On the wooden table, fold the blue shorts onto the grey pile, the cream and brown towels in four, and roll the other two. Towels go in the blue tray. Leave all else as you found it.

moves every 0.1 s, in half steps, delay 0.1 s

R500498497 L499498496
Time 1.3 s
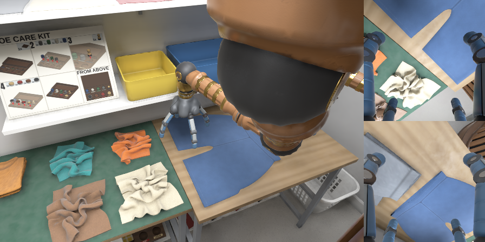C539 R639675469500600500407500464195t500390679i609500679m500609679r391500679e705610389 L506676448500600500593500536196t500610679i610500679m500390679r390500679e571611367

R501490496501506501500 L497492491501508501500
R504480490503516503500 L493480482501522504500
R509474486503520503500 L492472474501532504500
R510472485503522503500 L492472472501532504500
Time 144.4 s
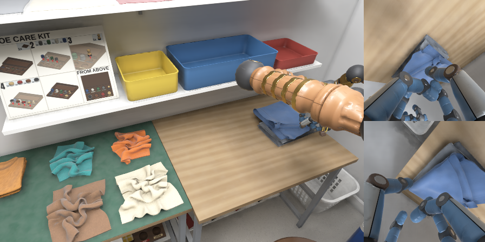C539 R686686519483588545406500465040t500455679i479500642m500515679r428500679e792640445 L652684466483587545407500465041t500515679i479500642m500454679r470500679e563601435

R506470460487498496500 L464484466493500498500e461482483
R506470460487498496500 L464484466493500498500
R508470462487500496500 L465484464492500497500
R506470460489500497500 L465484464492500497500
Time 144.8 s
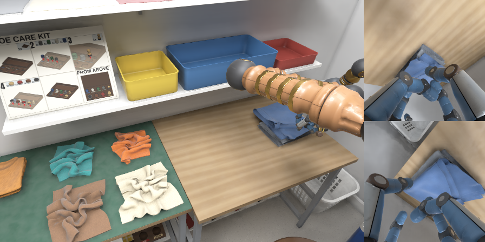C539 R688680510486592537407500464040t500455679i479500642m500515679r428500679e794636447 L644681458484590541407500464041t500515679i479500642m500454679r470500679e554598431

R506470460490500496500 L464484466493500498500
R508470462489500494500 L464484466493500498500
R508470462487500496500 L464484466493498498500e461482474
R506470460487500496500 L464484466492498497500
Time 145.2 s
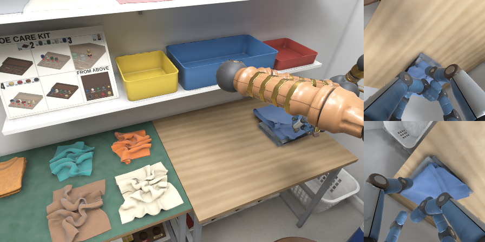C539 R690674501489595530407500464040t500455679i479500642m500515679r428500679e794633449 L636677451486592536407500464041t500515679i479500642m500454679r470500679e544596424

R506472463490500496500 L468484467493500498500
R503482477494500497500 L479490479496500499500
R500494492 L492496491
hold
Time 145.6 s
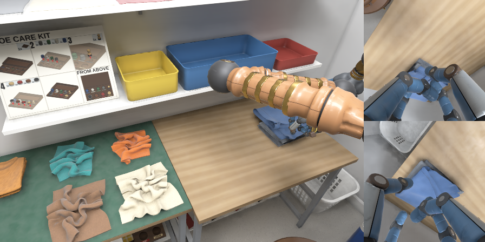C539 R692670495490596525406500465040t500455679i479500642m500515679r428500679e795631450 L631675445488594532407500464041t500515679i479500642m500454679r470500679e537593418

hold
hold
hold
L496500496
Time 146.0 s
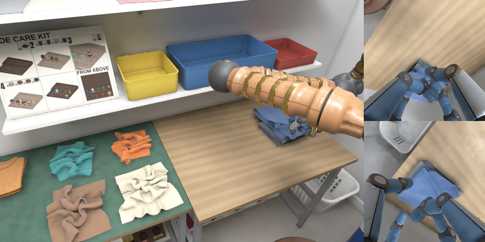C539 R692670496491596525406500465040t500455679i479500642m500515679r428500679e794631451 L631675445488594532407500464041t500515679i479500642m500454679r470500679e537593418

R497496497 L496500496
hold
R499498496
hold
hold
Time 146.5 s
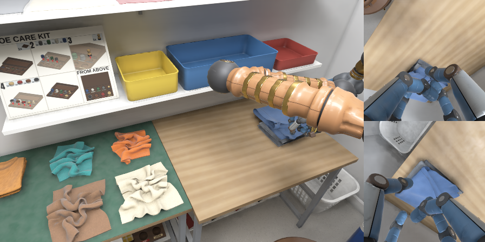C539 R692670495491596525406500465040t500455679i479500642m500515679r428500679e794631451 L630675445488594532407500464041t500515679i479500642m500454679r470500679e537593418

hold
B500505500
B500514500
B500522500
B500529500
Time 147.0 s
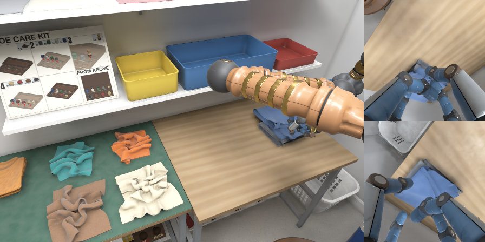C539 R690670495490596524406499465040t500455679i479500642m500515679r428500679e792631450 L629675445487594532407499464041t500515679i479500642m500454679r470500679e534593417

B500536500
B500543500
B500549500
B500554499
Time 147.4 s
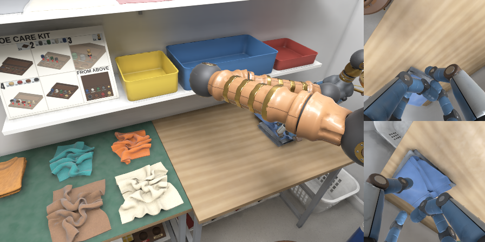C539 R674670489491596525407500464040t500455679i479500642m500515679r428500679e777631444 L613675438488594532407500464041t500515679i479500642m500454679r470500679e519593411

B500558499
B500562500
B500565500
B500568500
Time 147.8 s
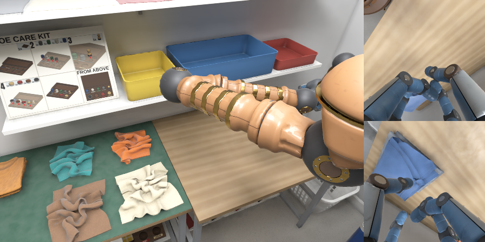C539 R651670479491596525406500465040t500455679i479500642m500515679r428500679e753631435 L589675429488594532407500464041t500515679i479500642m500454679r470500679e495593402

B500569500
B500569500
B500569500
B500567500
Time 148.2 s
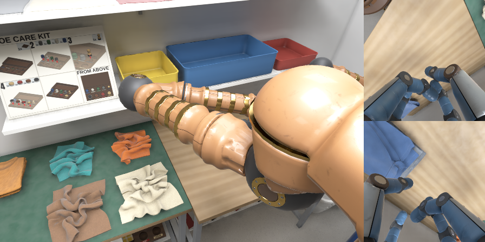C539 R622670468491596525406500465040t500455679i479500642m500515679r428500679e725631423 L560675418488594532407500464041t500515679i479500642m500454679r470500679e467593391

B500564500
B500561500
L500500497 B500558500
B500553500
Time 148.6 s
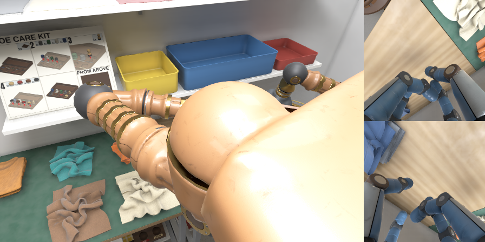C539 R595670457491596525406500465040t500455679i479500642m500515679r428500679e698631412 L533675407488594532407500464041t500515679i479500642m500454679r470500679e440593380

L500498497 B500547500
B500541500
B500534500
B500526500
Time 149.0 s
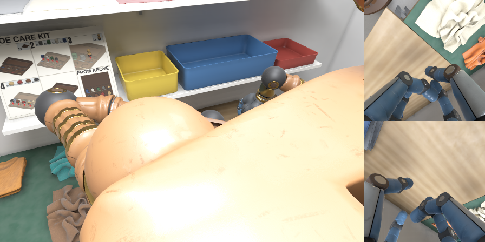C539 R574670449491596525406500465040t500455679i479500642m500515679r428500679e677631405 L513675399488594532407500464041t500515679i479500642m500454679r470500679e419593372

B500519500
B500512500
hold
hold
